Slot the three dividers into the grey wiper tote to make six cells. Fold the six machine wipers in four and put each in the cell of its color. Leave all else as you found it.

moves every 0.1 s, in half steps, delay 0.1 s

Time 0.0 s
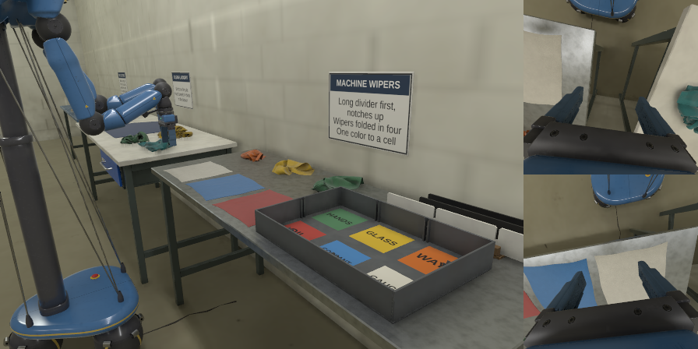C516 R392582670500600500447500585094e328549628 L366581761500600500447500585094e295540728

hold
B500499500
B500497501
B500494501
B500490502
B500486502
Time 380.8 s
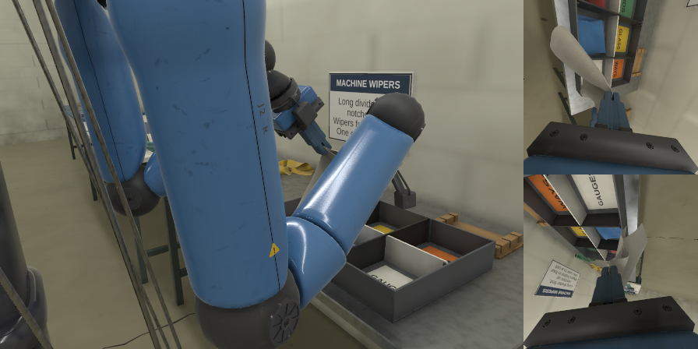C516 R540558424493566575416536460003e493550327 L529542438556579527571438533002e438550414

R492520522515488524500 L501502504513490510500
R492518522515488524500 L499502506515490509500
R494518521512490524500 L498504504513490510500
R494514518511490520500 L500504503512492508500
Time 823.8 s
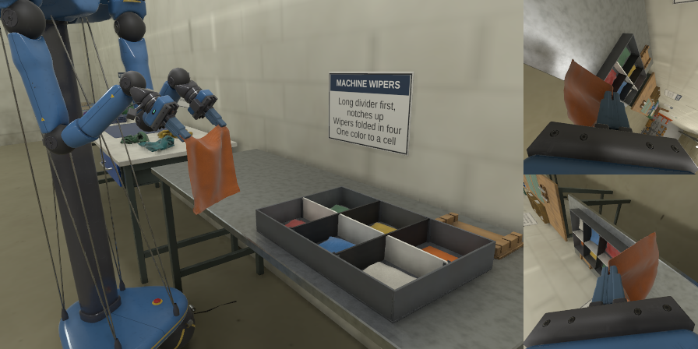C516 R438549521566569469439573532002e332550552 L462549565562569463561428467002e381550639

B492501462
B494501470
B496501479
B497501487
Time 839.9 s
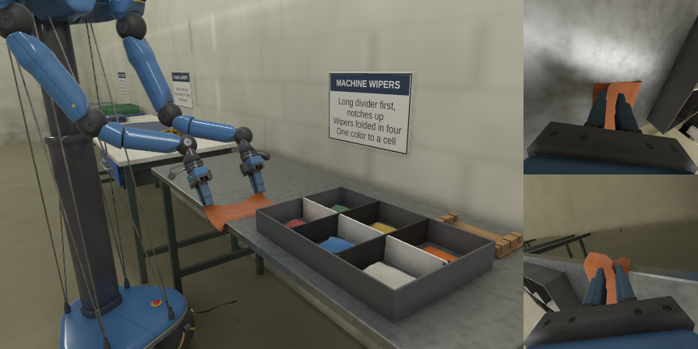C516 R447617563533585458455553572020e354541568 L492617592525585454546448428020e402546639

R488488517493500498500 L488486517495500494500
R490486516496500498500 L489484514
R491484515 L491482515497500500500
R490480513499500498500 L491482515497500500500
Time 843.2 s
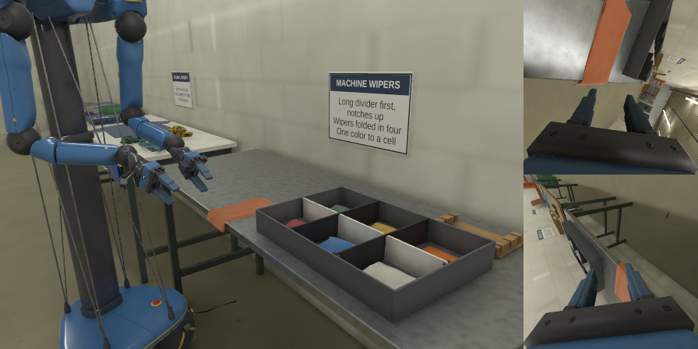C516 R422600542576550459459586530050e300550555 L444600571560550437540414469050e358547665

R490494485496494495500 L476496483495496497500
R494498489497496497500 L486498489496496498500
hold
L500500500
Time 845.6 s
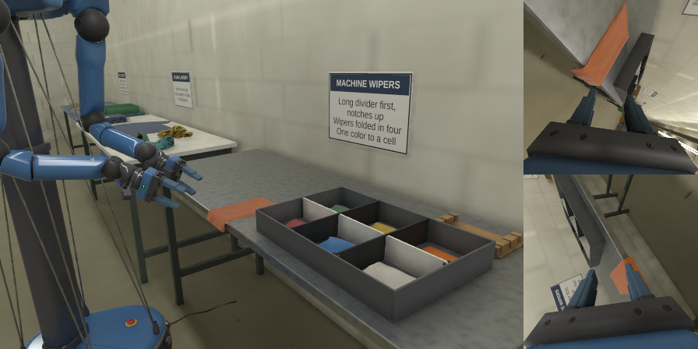C516 R433599531589546497454589507050e314549496 L438600565583546468546412492050e324547623

B519435576
B519435576
B518435576
B518436575
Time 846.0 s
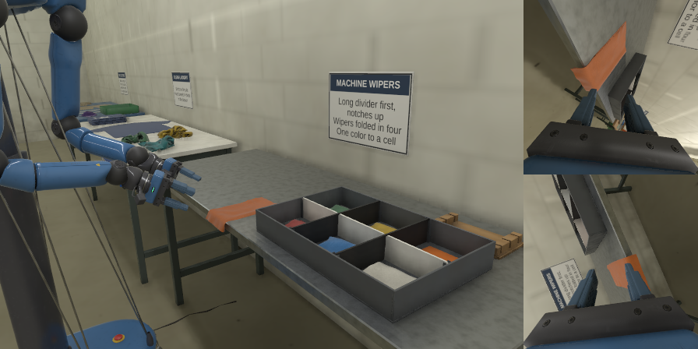C516 R441599529587546518454589496050e334549467 L438600564588546489547412503050e314547593

B518438573
B517441570
B515444566
B514447561
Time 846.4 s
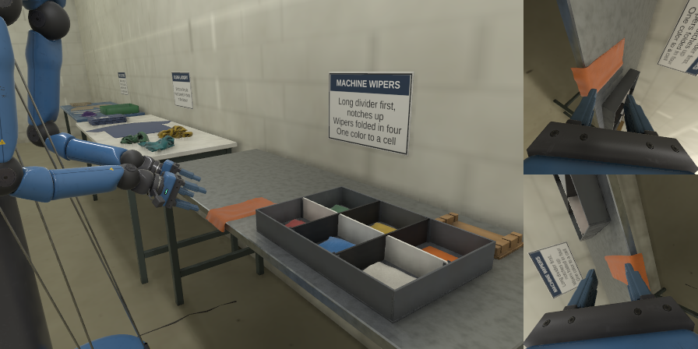C516 R449599529581546536455588486050e358549445 L439600562588546508545412513050e311547564

B513452556
B511457551
B509462545
B508468537
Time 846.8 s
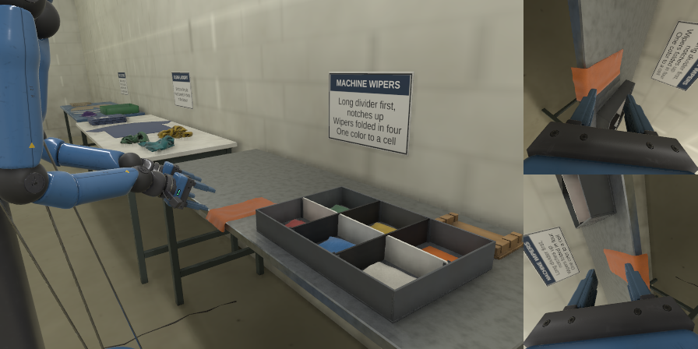C516 R455599530574546549458588479050e378549433 L439600561586546522542412520050e313547542

B506474530
B504481522
B503488515
L497498503 B501495506
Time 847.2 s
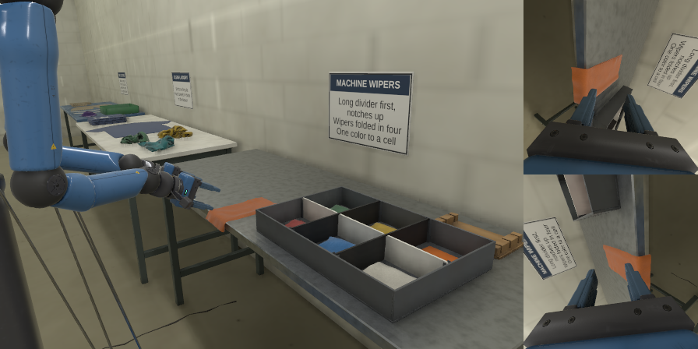C516 R458599531570546554460588476050e388549428 L440600561584546528541412523050e315547533

hold
hold
hold
hold
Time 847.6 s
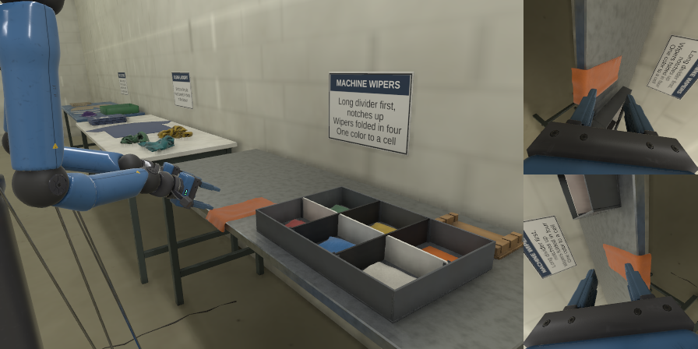C516 R457599532570546554460588476050e388549428 L439600561584546528540412524050e315547533

hold
hold
hold
hold
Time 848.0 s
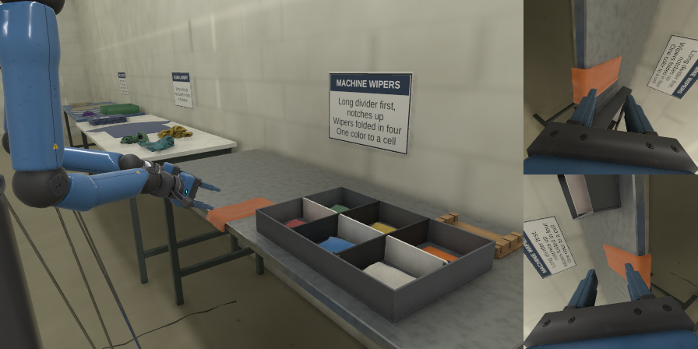C516 R458599531570546554460588476050e388549428 L440600561584546528541412523050e315547533

R495506504500500497500 L498506501500500497500
R494514505502500496500 L497514500502500496500
R491522508503500495500 L497520497503500495500
R488528510505500493500 L497526497504502492500
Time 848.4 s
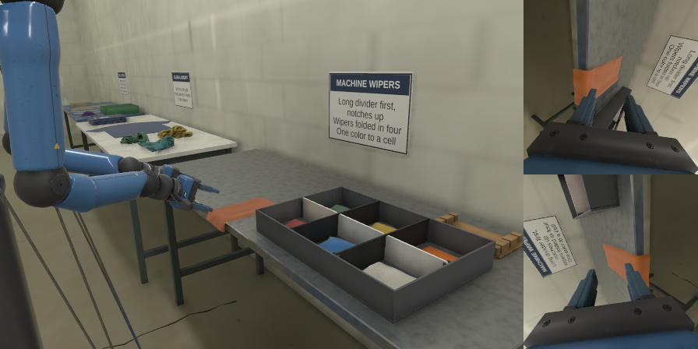C516 R456602532572544555462590477050e389550429 L439602561585543529538410522050e315547533

R490526510505500493500 L499524498504502492500
R492522509503500495500 L497520497503500495500
R491520508503500495500 L497520497503500495500
R491518508503500495500 L496520498502500493500
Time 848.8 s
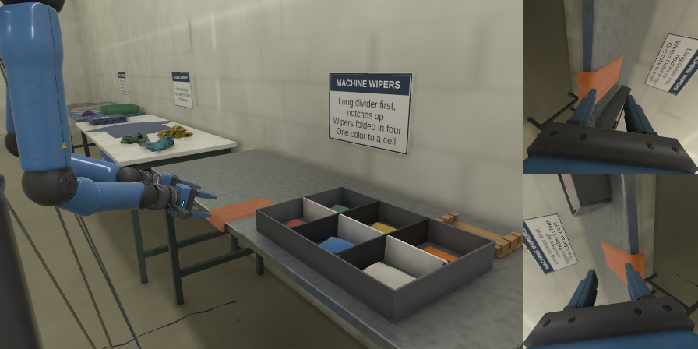C516 R454607534573539556466592480050e390550432 L439607560587539529534408520050e317548533

R492520506503500495500 L499520498502500493500
R495526507503500495500 L499524498503500495500
R496530508502500493500 L502528499505500493500
R496530508504500492500 L503530497504500492500
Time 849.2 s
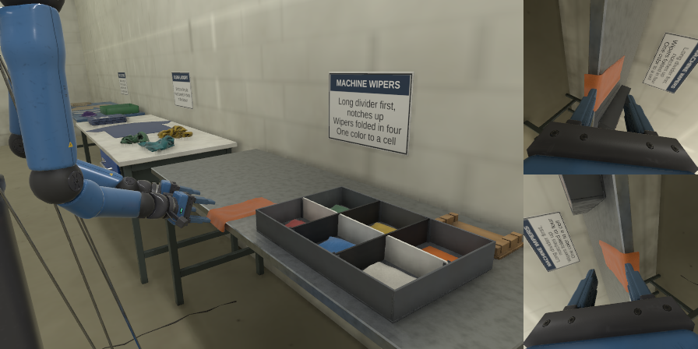C516 R453613536575533557471594483050e392551437 L438613560589533530529406517050e320548534

R499538508505500491500 L506536498505500491500
R502548509505498491500 L507548499507500489500
R503548510505498491500 L509546498504500489500
R505542509507500492500 L509540498504500492500
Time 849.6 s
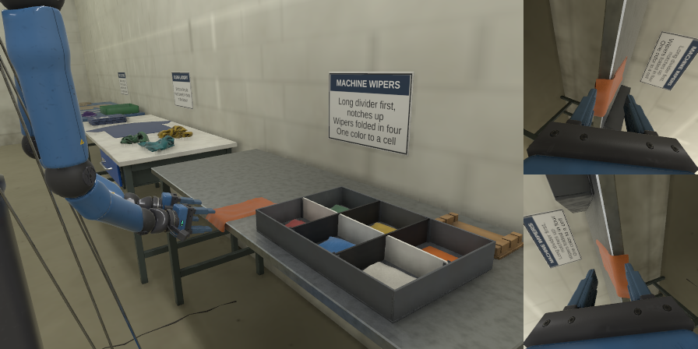C516 R453622538577525559479597487050e395551449 L440622559592525531521403513050e331550536

R502532506505500493500 L507532499505500493500
R501524504 L504522499503500495500
R501514502502500499500 L502512499
R500504500
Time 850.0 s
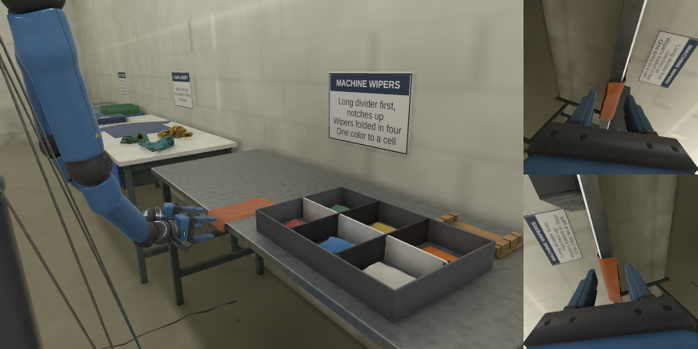C516 R453628539578520559482598490050e398549461 L441628559593520532517402511050e340551537

hold
hold
R503500500 L501500502
R507500502 L505500503
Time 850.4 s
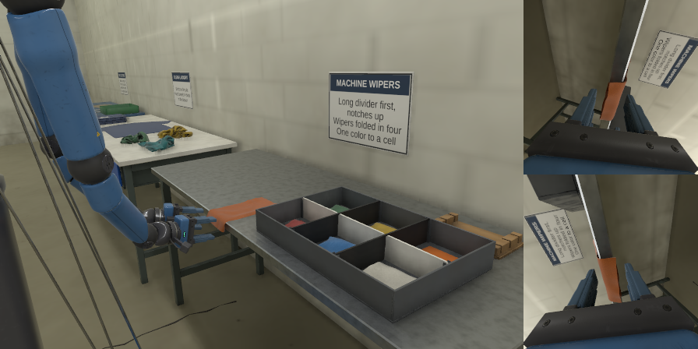C516 R453628539578520559482598490050e398549462 L441628559593520532518402511050e340551537

R509500505 L509500505
R512500506 L513500507
R513500507497498500500 L513500507
R515500506 L513500507
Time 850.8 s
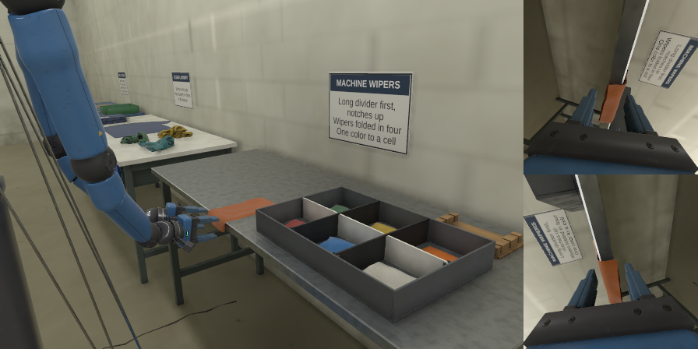C516 R456628540578521560482598489050e399548463 L443628561593520532518402511050e342551537

R513498507500500500500 L513500507
R512498508 L513500507
R513500507 L512500508
R513500507 L513498510
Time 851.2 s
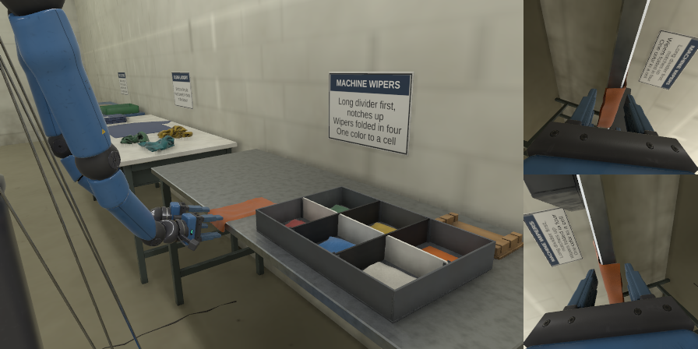C516 R459628542577521560482598489050e401547467 L447628562593520532518402511050e347550538

R513498510 L512498508
R511498507 L512498506
R508494504 L508494504
R503490500 L504488502
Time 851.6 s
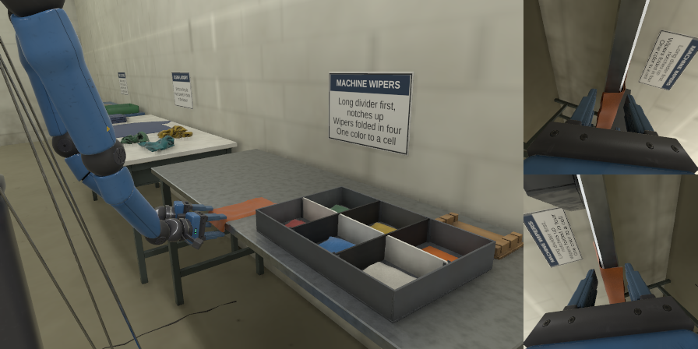C516 R462627544577521560482598489050e403547469 L449627564593520532518402511050e348550538

R497486497 L496486498
R495484497 L493484495
R492484496 L493486495
R492486496 L495486497
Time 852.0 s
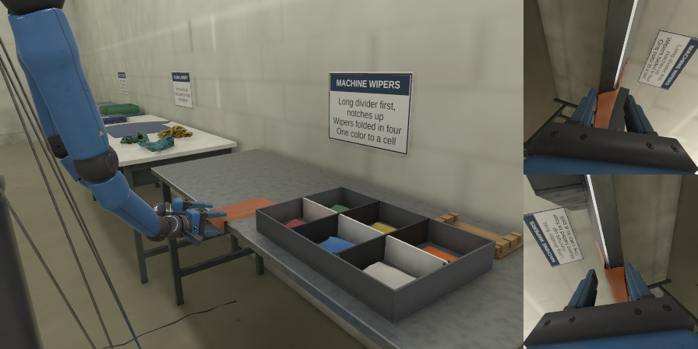C516 R461624543577521560482598489050e400549461 L448624563593520532518402511050e343551537

R495490497 L495490497
R496492498 L496492498
hold
hold
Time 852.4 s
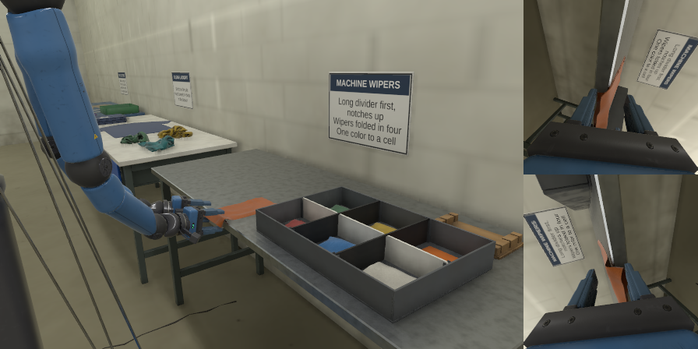C516 R460622543577521560482598489050e398549458 L447623563593521532518402511050e340551537

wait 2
R499498498502500499500 L499498498
R496496498 L496496498502500499500
R492494496502500496500 L493492495503500495500
R491492495503500495500 L492490493503500495500
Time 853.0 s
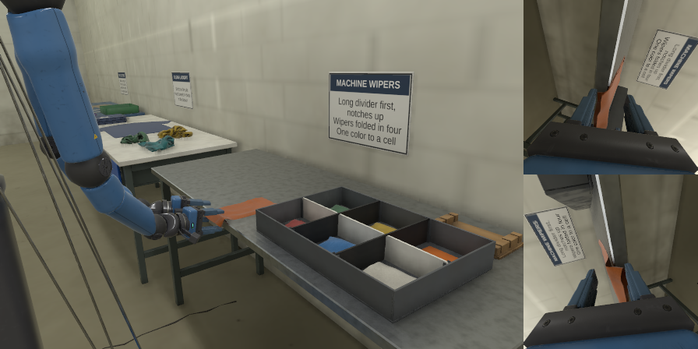C516 R459622542578520560483598489050e398549457 L447622563593519532517402510050e340551537

R492490493507500492500 L491490495505500493500
R493488495507502489500 L492488496507500489500
R493488498507502489500 L493488495507500489500
R494488499507500489500 L495488497507500489500
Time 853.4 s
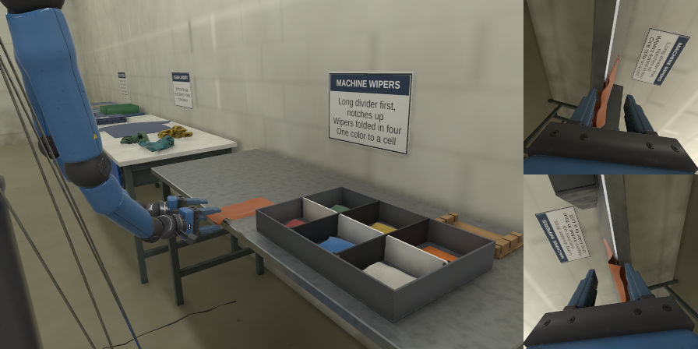C516 R457620541579512560490599494050e398549459 L445620561594512533511401506050e339551537

R496488498507500489500 L496488498507500489500
R497488497507500489500 L499488498507500489500
R499488498505500491500 L499490498505500491500
R499492498505500493500 L499492498504500492500
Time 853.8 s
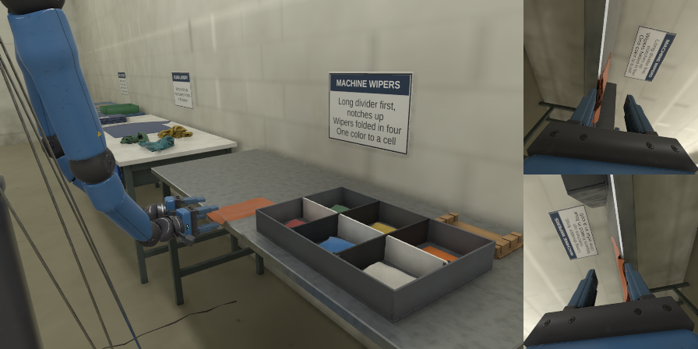C516 R456617541580502560498600499050e399548464 L444617561594503533503400501050e342551537

hold
hold
R500500500
hold
hold
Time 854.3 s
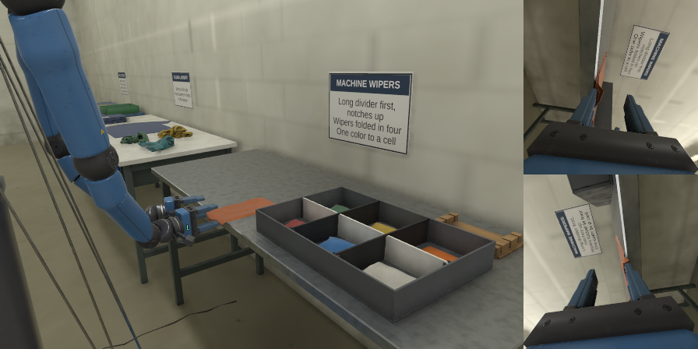C516 R456616541580500560500600501050e399548466 L444616561594500533500400500050e343551537

R497502503499500498500
R497506505
R498506507
R498504504
